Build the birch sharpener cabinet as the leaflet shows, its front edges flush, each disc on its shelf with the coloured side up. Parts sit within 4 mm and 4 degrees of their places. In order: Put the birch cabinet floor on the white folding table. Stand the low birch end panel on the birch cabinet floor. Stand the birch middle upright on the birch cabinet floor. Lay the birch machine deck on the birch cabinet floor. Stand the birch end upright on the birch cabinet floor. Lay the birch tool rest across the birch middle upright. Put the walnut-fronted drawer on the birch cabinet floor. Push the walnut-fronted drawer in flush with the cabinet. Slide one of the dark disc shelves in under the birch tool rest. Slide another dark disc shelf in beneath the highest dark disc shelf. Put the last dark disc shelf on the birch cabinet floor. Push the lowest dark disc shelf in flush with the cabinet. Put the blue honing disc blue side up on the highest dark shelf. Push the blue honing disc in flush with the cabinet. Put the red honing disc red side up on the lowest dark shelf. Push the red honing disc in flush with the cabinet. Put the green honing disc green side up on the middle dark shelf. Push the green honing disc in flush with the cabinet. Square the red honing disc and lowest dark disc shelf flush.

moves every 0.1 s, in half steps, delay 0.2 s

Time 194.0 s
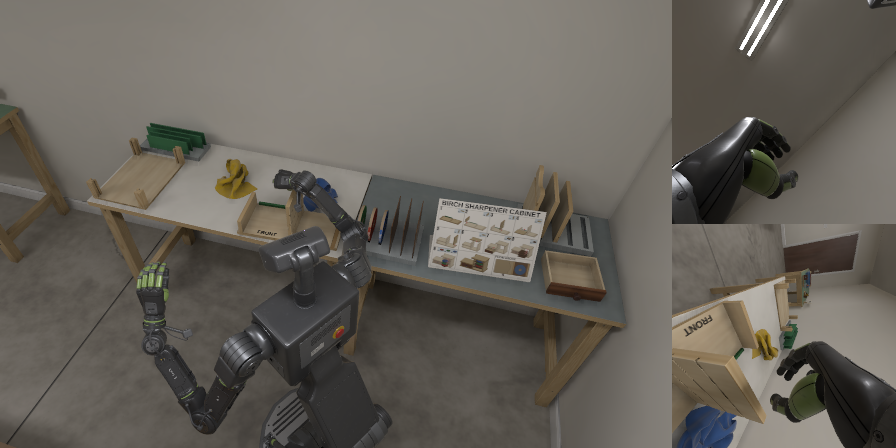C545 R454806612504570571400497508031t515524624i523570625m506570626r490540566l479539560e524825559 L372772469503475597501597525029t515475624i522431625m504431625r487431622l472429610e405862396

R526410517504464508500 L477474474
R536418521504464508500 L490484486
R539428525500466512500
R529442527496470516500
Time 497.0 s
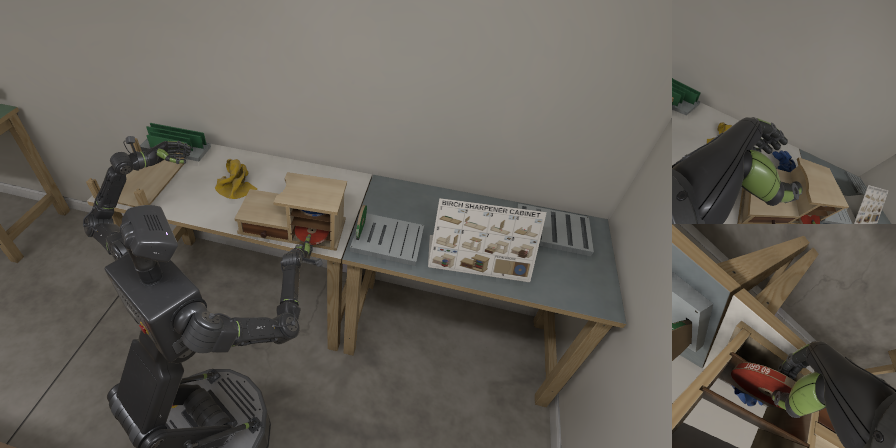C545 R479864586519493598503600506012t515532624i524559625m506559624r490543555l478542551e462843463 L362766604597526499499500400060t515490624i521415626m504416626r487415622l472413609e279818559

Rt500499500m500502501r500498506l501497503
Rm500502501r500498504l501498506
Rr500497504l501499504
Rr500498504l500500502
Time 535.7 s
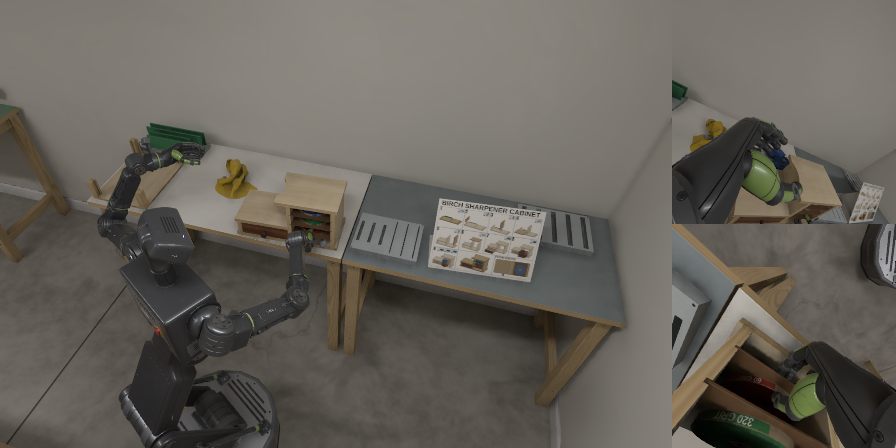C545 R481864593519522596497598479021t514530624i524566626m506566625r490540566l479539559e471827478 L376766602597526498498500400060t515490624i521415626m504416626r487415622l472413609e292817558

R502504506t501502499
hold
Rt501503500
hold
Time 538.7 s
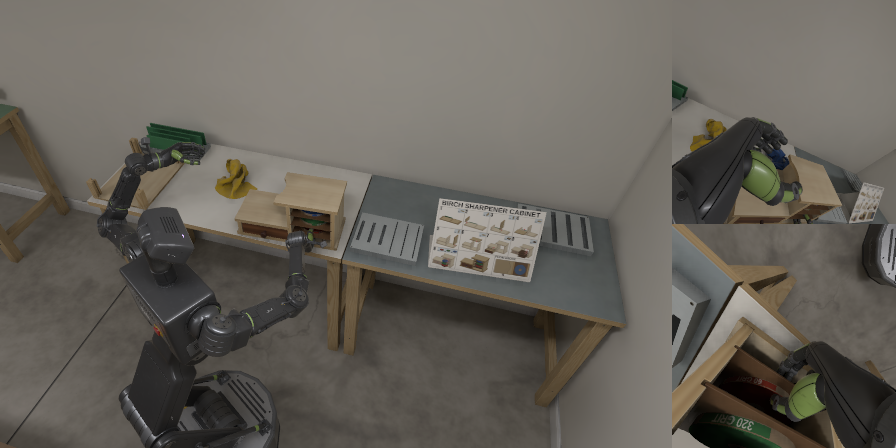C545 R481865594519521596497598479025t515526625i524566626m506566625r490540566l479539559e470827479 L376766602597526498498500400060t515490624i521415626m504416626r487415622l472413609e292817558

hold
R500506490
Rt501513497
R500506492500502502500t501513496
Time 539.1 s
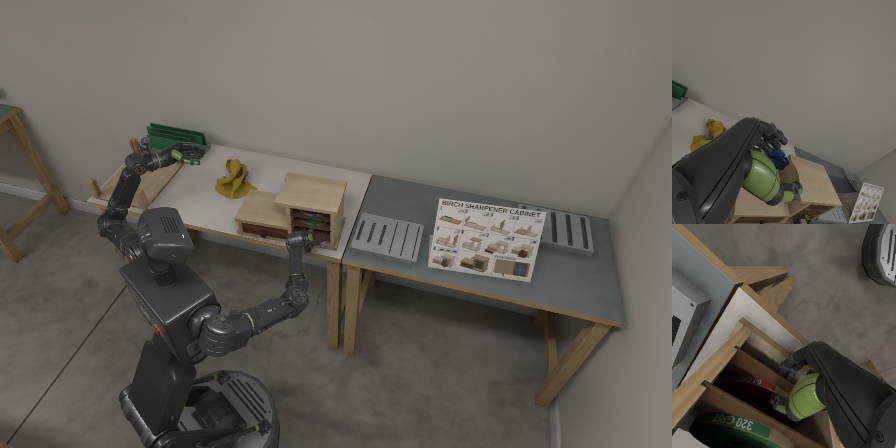C545 R481864594519521596497598479024t515527625i524566626m506566625r490540566l479539559e470827479 L376766602597526498498500400060t515490624i521415626m504416626r487415622l472413609e292817558

R500506492
Rt501514496
hold
R502506492498500500500
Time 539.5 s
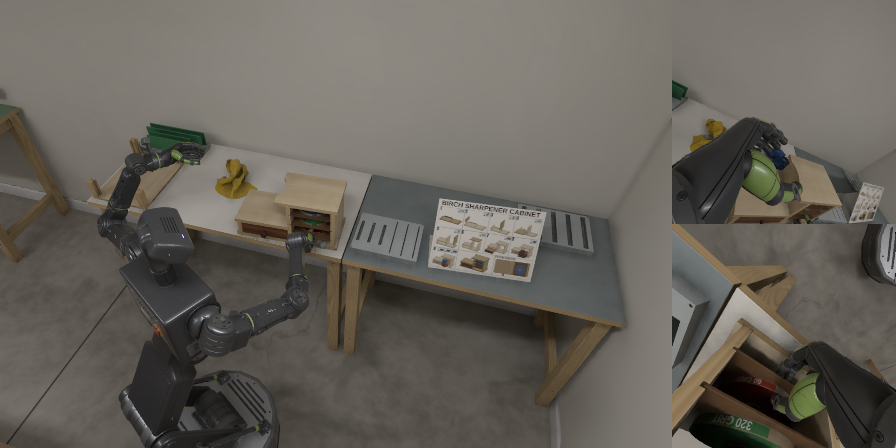C545 R481864593520521596496598480024t515527624i524566626m506566625r490540566l479539559e471827478 L376766602597526498498500400060t515490624i521415626m504416626r487415622l472413609e292817558

hold
R500500496500500500500t501512497i500501500m500501500
R500502492t501511497
R500502488
R502500488498500500500
R500498484t501508498
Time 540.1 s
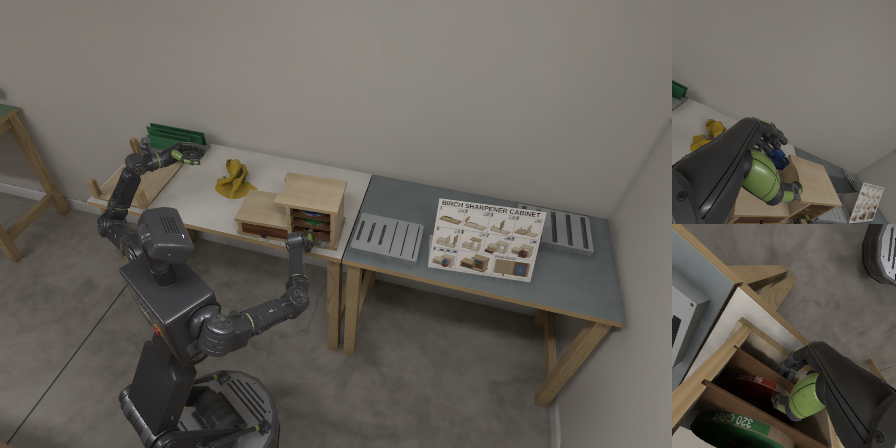C545 R481864593519520596496598480023t515529624i524567626m506567625r490540566l479539559e471827478 L376766602597526498498500400060t515490624i521415626m504416626r487415622l472413609e292817558

R495498470
R493498458t501504499
R491492452t500494502
R489490444t499491502
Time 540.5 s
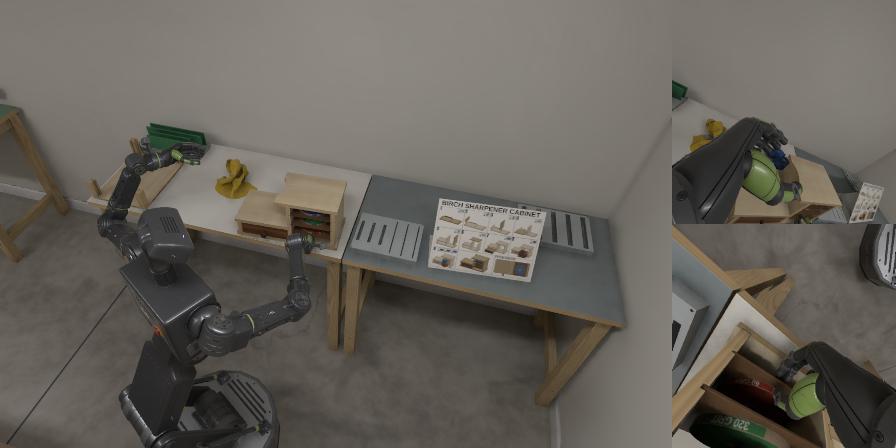C545 R480864589519521596496598479016t516536622i524567626m506567625r490540566l479539559e475829473 L376766602597526498498500400060t515490624i521415626m504416626r487415622l472413609e292817558

R487484436t499491502
R487478432
R487474426
R489474430
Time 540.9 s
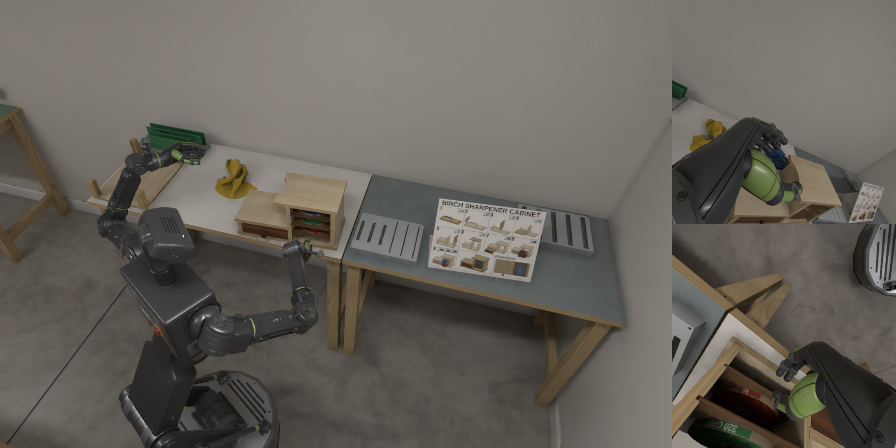C545 R478863578519521596496598479023t515529624i524567626m506567625r490540566l479539559e479832464 L376766602597526498498500400060t515490624i521415626m504416626r487415622l472413609e292818558

R489478442
R491486462
hold
R500498496
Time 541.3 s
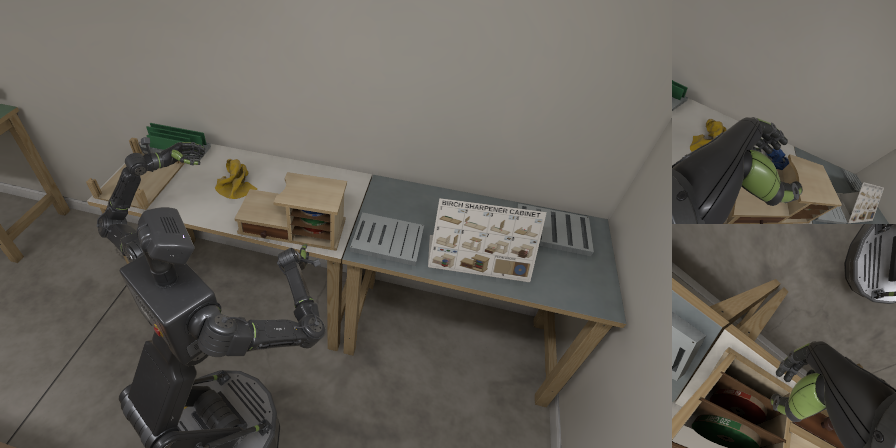C545 R475858564519522596496598479025t515527624i524567626m506567625r490540566l479539559e485833453 L376766602597526498498500400060t515490624i521415626m504416626r487415622l472413609e292818558

hold
hold
R500490486t500489500i500511500m500511500
R496484476t500478500i500522500m500522500
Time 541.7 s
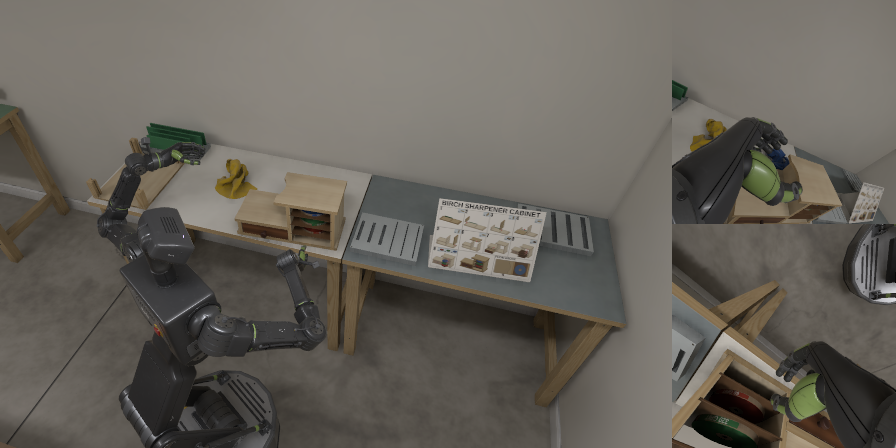C545 R475858562519522596496598479025t515527624i524567626m506567625r490540566l479539559e485833452 L376766602597526498498500400060t515490624i521415626m504416626r487415622l472413609e292818558

R495484472
R493484472
R495482472
R493482472
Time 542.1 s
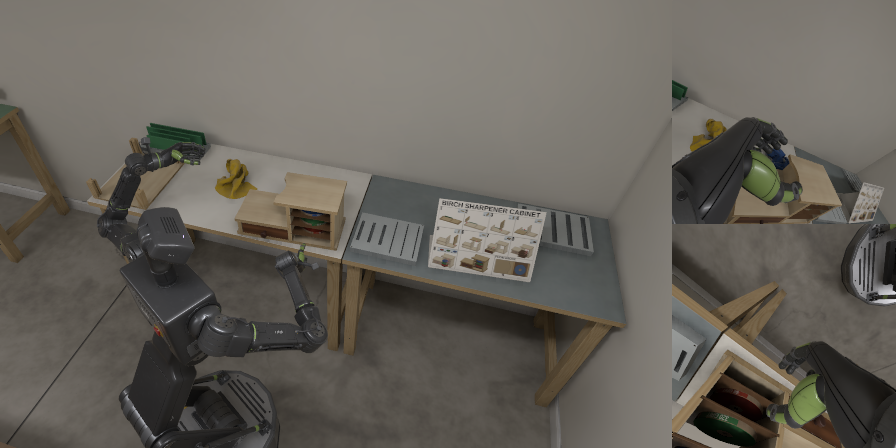C545 R474855558519522596496598479065t515507625i524587626m506587625r490540566l479539559e487832448 L376766602597526498498500400060t515490624i521415626m504416626r487415622l472413609e292818558

R495484472
R496486476
R498490484
hold
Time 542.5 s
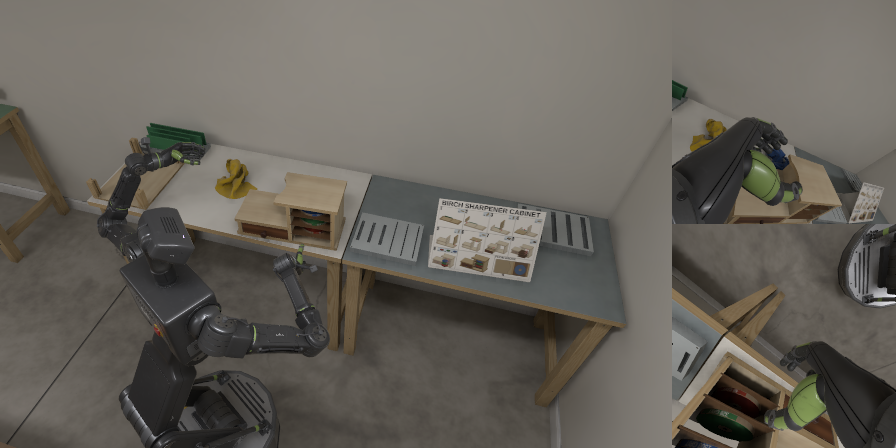C545 R473852552519522596496598479069t515505624i524589626m506589625r490540566l479539559e489831444 L376766602597526498498500400060t515490624i521415626m504416626r487415622l472413609e292818558

hold
hold
hold
hold
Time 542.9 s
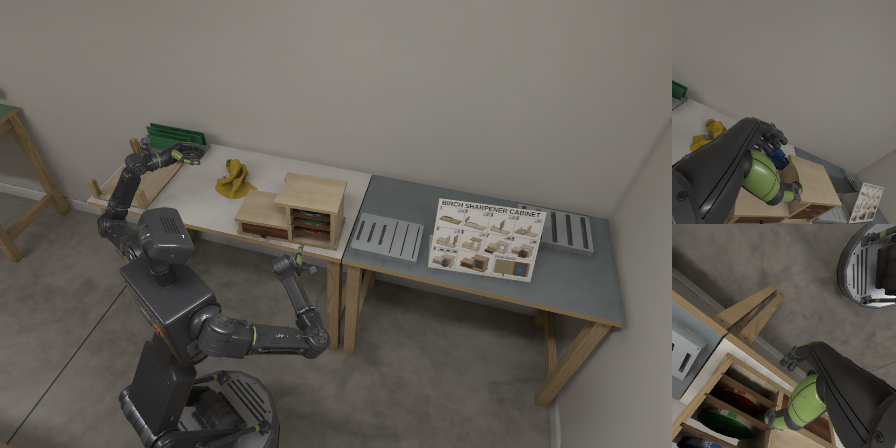C545 R473851551519522596496598479069t515505624i524589626m506589625r490540566l479539559e489831444 L376766602597526498498500400060t515490624i521415626m504416626r487415622l472413609e292818558

hold
hold
hold
hold
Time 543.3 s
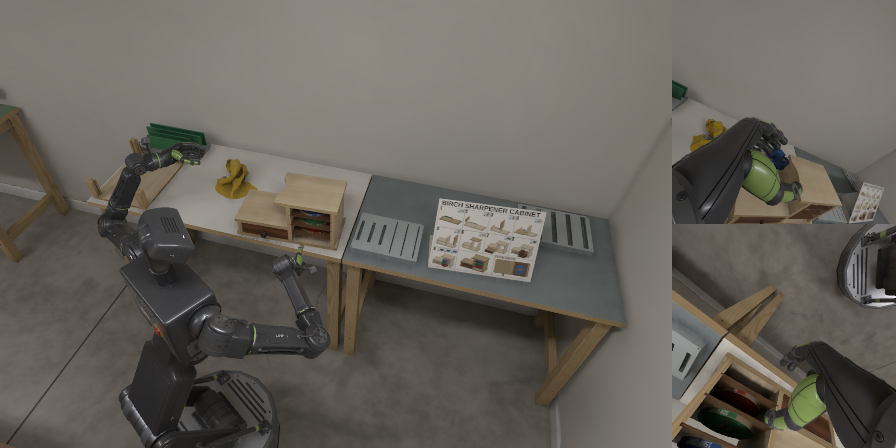C545 R473851551519522596496598479069t515505624i524589626m506589625r490540566l479539559e489831444 L376766602597526498498500400060t515490624i521415626m504416626r487415622l472413609e292818558

hold
hold
hold
hold
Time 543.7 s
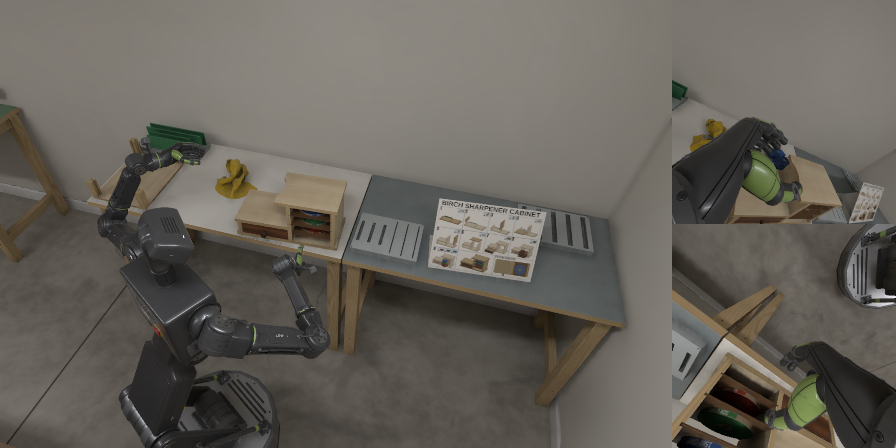C545 R473851551519522596496598479069t515505624i524589626m506589625r490540566l479539559e489831444 L376766602597526498498500400060t515490624i521415626m504416626r487415622l472413609e292818558

done
